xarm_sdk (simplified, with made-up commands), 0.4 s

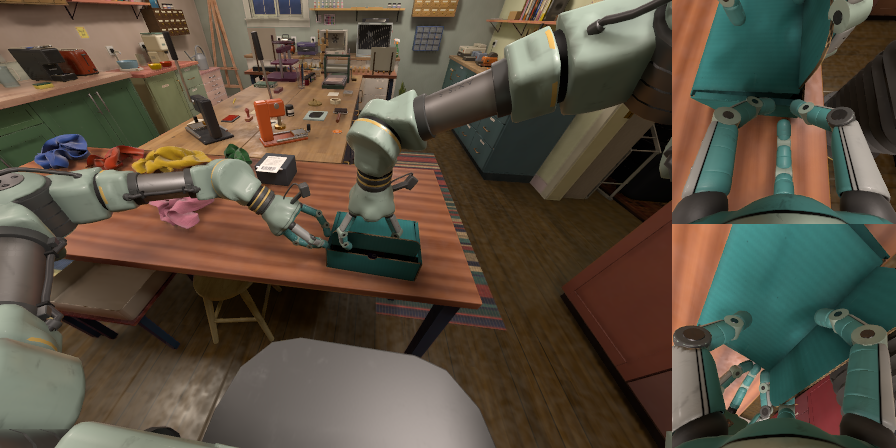R 471 -5 107, 13 -2 -99, -99 -6 -13, 83, tips 0 -48 146, 43 22 147, -41 32 146. L 465 102 75, 3 -75 -66, -86 -36 37, 21, tips 0 17 147, 18 -10 147, -15 -9 146. Base. Camera 105 15 470, 73 10 -68, 14 -99 0
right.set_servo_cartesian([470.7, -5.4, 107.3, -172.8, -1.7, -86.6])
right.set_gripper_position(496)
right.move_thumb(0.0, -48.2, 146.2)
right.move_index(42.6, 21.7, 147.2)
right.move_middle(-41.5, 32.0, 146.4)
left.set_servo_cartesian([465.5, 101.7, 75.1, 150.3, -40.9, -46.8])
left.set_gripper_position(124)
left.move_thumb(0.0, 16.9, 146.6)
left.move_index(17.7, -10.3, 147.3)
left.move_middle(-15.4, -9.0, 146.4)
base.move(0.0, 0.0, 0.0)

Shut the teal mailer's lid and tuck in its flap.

right.set_servo_cartesian([466.7, -6.5, 92.4, -168.0, -0.3, -88.6])
right.set_gripper_position(465)
right.move_thumb(0.0, -48.4, 146.2)
right.move_index(39.3, 34.6, 145.6)
right.move_middle(-37.9, 11.1, 145.6)
left.set_servo_cartesian([462.6, 99.8, 64.5, 151.0, -40.0, -47.5])
left.set_gripper_position(138)
left.move_thumb(0.0, 22.9, 148.6)
left.move_index(16.2, -10.2, 147.0)
left.move_middle(-15.7, -8.5, 146.5)
base.move(-0.1, 0.0, 0.0)
